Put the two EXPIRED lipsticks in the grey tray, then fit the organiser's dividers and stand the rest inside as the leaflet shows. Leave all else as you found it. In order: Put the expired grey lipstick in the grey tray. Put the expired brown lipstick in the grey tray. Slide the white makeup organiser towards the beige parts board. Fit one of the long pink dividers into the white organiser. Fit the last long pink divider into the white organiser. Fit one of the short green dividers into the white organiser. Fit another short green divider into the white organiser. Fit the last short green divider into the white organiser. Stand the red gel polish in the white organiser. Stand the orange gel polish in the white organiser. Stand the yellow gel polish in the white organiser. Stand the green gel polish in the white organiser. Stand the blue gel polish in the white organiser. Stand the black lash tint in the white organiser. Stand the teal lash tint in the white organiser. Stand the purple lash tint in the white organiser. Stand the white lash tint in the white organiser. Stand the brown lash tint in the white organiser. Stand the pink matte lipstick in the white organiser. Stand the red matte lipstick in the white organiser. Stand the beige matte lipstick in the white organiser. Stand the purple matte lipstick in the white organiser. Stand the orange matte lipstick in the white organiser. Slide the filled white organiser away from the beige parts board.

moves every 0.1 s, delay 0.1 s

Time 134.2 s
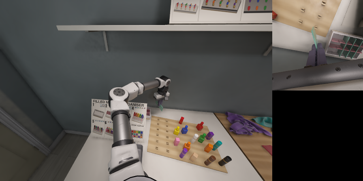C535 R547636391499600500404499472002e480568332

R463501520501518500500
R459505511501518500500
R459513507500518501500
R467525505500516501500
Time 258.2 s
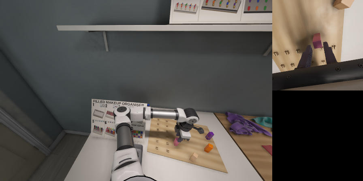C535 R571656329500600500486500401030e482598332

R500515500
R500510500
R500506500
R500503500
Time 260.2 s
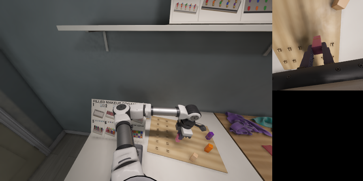C535 R571646330500600500486500401023e482593333

R484468523500488500500e486471498
R480479531500483500500e480472496
R477488535500482500500
R476495536500482500500
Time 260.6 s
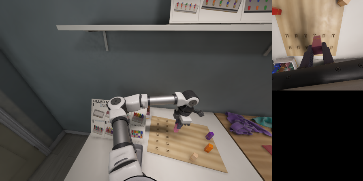C535 R565631339500600500502500400023e476582332

R476499537500482500500
R476501537501482500500
R476502537501482500500
R475502537500482500500
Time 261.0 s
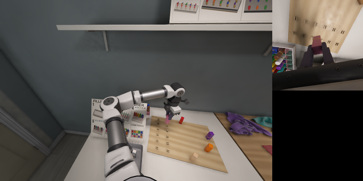C535 R555629355500600499529499404023e469580330

R476502536500482500500
R476502536501482500500
R476502537501482501500
R475502536500482500500
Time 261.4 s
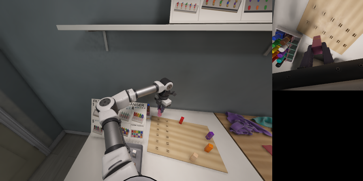C535 R544630371500600500554500416023e465580328

R474502535500482500500
R471503532501482500500
R467502528501482500500
R462502522500482500500
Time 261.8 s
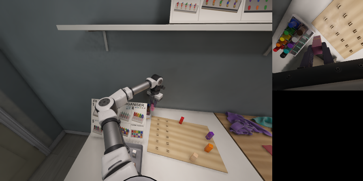C535 R532632386500600500575500434023e465580328

R460502516500482501500e485504493
R458502511500482501500
R457502508500482500500
R457501506500482500500
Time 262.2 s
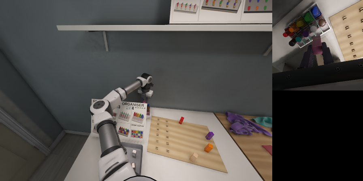C535 R515633394500600500590500457023e458581325

R458501505500482500500
R464501504500485501500
R474501503500489501500
R485500502500494500500
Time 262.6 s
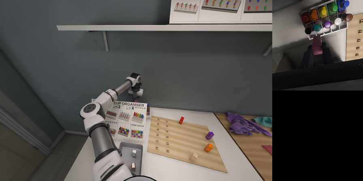C535 R498633396500600500598500481023e451581320

R491500501
hold
hold
hold
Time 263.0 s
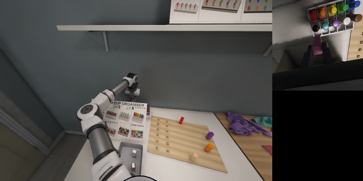C535 R493633397500600500599500486023e449581319

R500500500
R500502500
R500510500
R501520500500499501500
R501530500
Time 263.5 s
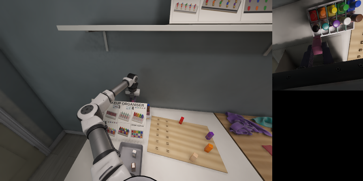C535 R493635397500600500599500486023e449582319

R501534500
R500529500
R500522499
R499518500
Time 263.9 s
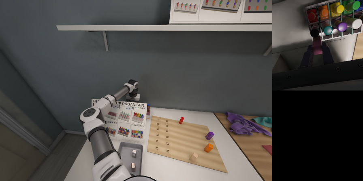C535 R493648396499600499599501487023e449588319

R498519500
R499520500
R499519500
R499515500
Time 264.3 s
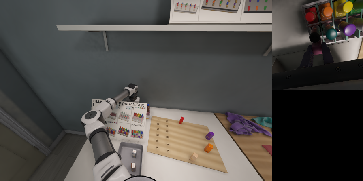C535 R493657396499600500599501487023e449592319

R500510500
R500505500
hold
hold
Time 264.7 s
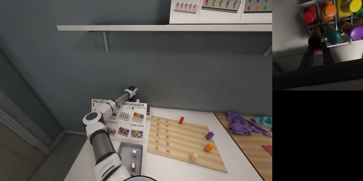C535 R493661397499600500599501487023e450595319

R500502500500500500514
R500502500500500500505
hold
hold
R500496500
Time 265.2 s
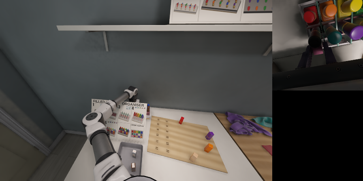C535 R492662396499600500599501487036e450595318

R500488500
R502479500
R504472500e499491500
R513468498500502500500e503488504
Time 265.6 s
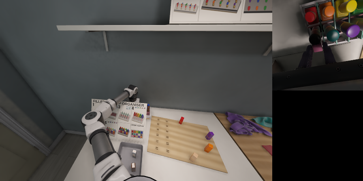C535 R493657396499600500599501487028e449592318

R528467496500505500500
R542473495500508500500
R550485494500509500500
R554494493499509500500
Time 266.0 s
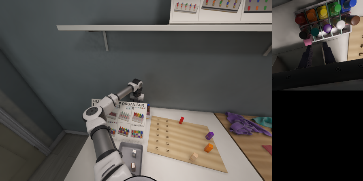C535 R504644395499600500598501480028e453587322

R555499492499508500500
R555500491500508500500
R555500490500509500500
R554500489500509500500
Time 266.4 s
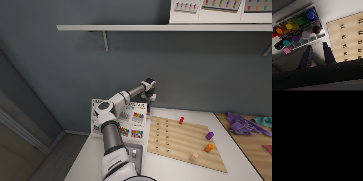C535 R528642392499600500595501468028e465585328

R554500488500508500500e533502511
R554500487500508500500e535503510
R554500487500509500500
R554500487501509499500
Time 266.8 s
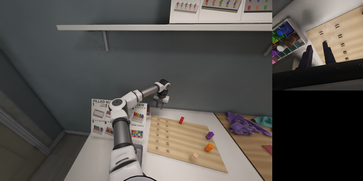C535 R551642386499600500590501456028e480585333

R554500486501509499500
R554501486500509500500
R554502487500509500500
R553507487500508500500
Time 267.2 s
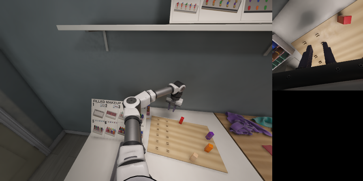C535 R575642381499600500583501444028e498585336

R550512487500508500500
R539517490500507499500
R523519494500504499500
R509516498501502500500
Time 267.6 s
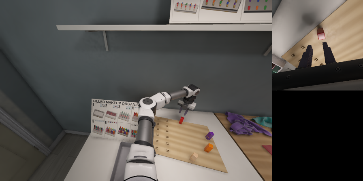C535 R596647375499600500575501434028e516586335

R502510500
R501504500
hold
R500500500
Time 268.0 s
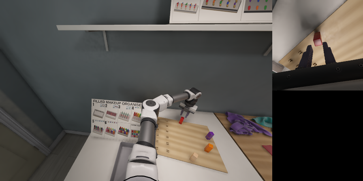C535 R598652375498600501574502433028e519589334

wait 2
R500500500500500500503
hold
R500503500499499499500
R500509500
R499514500500498500500
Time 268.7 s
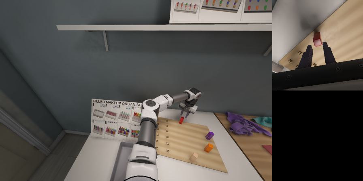C535 R598652375499600500575501433028e519589334

R499518500500499500500
R500518500
R500515500
R500510500
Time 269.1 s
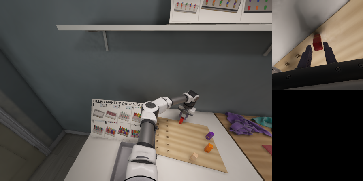C535 R598659375500600500575500434031e519592334

R500506500
R500503500
hold
hold
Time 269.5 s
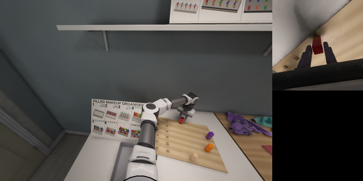C535 R598662375500600500575500434031e519594333

hold
R500500500500499500470
hold
hold
hold
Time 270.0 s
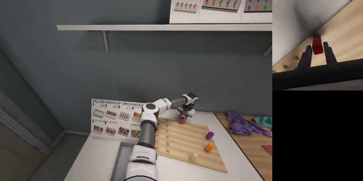C535 R598662375500600500576500435031e519594333

hold
hold
R500495500
R500486500
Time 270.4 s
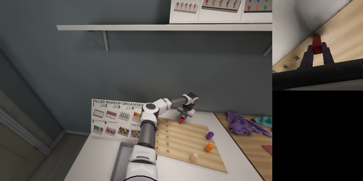C535 R598662375499600500576500435023e519594333

R500472500
R500459499
R500450500
R499446500e499476501
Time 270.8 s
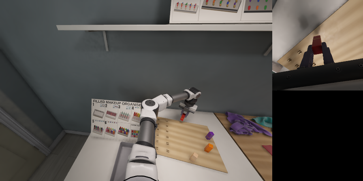C535 R598648375500600500576500435023e518588334

R489452502499498500500e491481502
R472464505499494500500
R458478509500492500500
R450491511500491500500
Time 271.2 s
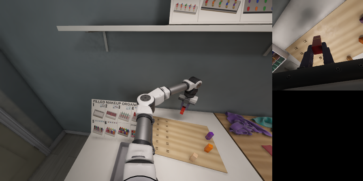C535 R590630376500600500580500440023e513580335

R447500512500491500500
R446503512499491501500
R446503512499491501500
R446503512500491500500
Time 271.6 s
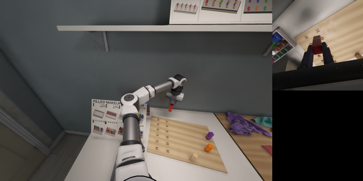C535 R567630381500600500587500451023e493580336

R446504511500491500500
R447504511500491500500
R447503512500491500500
R447503512500491500500e468504489
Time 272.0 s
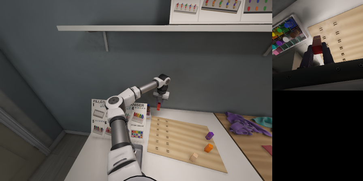C535 R544631386500600500593500463023e475581332

R446503511499491501500e471505487
R446503511500491501500
R447502512500491500500
R449503511500491500500
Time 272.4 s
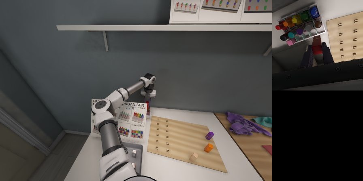C535 R520632391500600500597500476023e461582326

R456503510500492500500
R468502507500494500500
R480501504
R490500502500499501500
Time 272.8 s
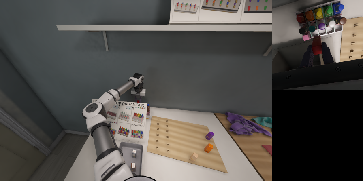C535 R503633395501600499599499487023e453582322

R496500501
hold
hold
R500510500
R500521500
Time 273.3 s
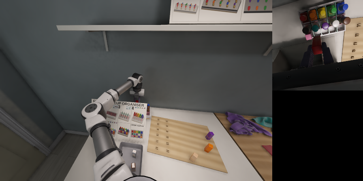C535 R502633395500600499599500487023e452582321

R500530500
R500534500501501500500
R500529501
R500521500500500500500
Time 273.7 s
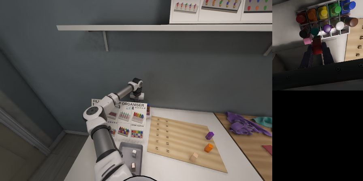C535 R502645395500600500599500487023e452588321

R500518500
R500519500
R499520500
R499520500
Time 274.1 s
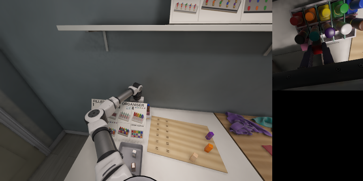C535 R502654395500600500599500487023e452592321

R500516500
R500510500
R500504500
R500501500
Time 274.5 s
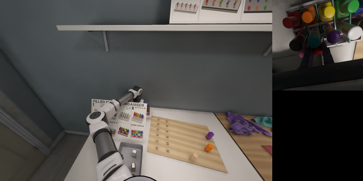C535 R501661395500600500599500486023e453595320

hold
hold
R500501500500500500514
R500501500500500500505
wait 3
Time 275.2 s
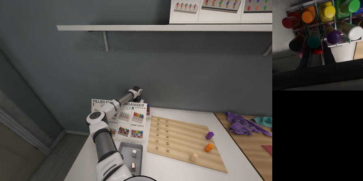C535 R502661395500600500599500486033e453595320

hold
hold
hold
R500496500
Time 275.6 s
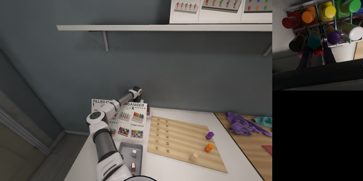C535 R501661395500600500599500486028e453595320

R500488500
R502479499e499495500
R505472498e500490502
R515469496500501500500
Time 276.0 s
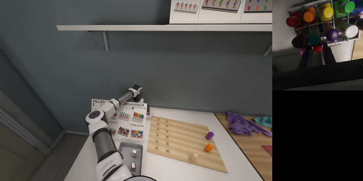C535 R502657395500600500599500486028e452594320

R530468493500504500500
R543474489500506500500
R550484487500507500500
R553493487500507500500
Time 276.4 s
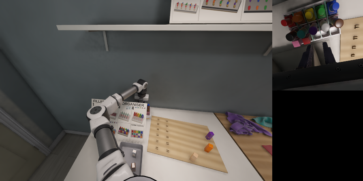C535 R513643392500600500598500482028e456587323

R554498486499507500500
R554500483499507500500
R552500479500507500500e526505510
R547500473501507500500e520504507
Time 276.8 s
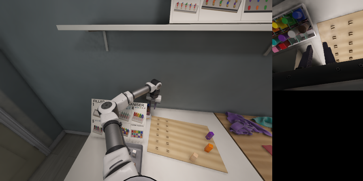C535 R537641386499600500596500471028e468586329

R541500465500507499500
R535500458500507499500
R530500453500506500500
R528500451500506500500
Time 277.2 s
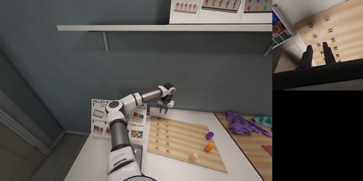C535 R555642371500600500592500461028e474588332

R526500451499507500500
R526501451499507500500
R526501451499507500500e517505504
R526500450500507500500e519507504
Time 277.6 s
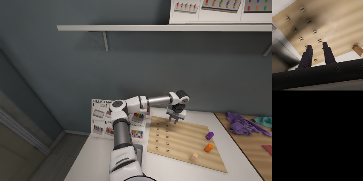C535 R567642350500600500588500452028e479588333

R526500450500507500500e523502505
R526501450499507500500e526500505
R526503451499507500500e529502504
R526506452500507500500e531506503
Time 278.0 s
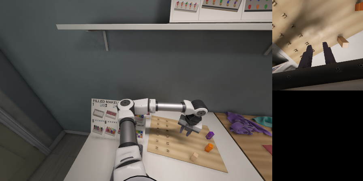C535 R578641328500600500582500443028e489588335

R524513454500506500500
R519517464499505500500
R511519480
R505516491500502499500
